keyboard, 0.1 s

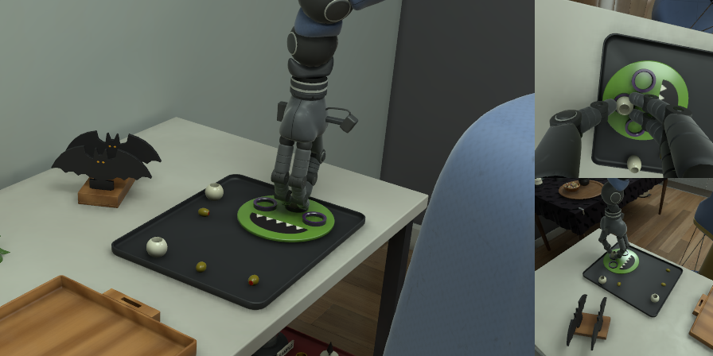R 92 627 1313, 0 100 1, -43 1 -90, 20, tips 0 -23 177, 15 18 178, -15 20 178. Camera 670, 2 42 91, 100 -6 0

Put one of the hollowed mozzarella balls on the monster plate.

> x2 thumb 0 -2 0 middle 0 2 1
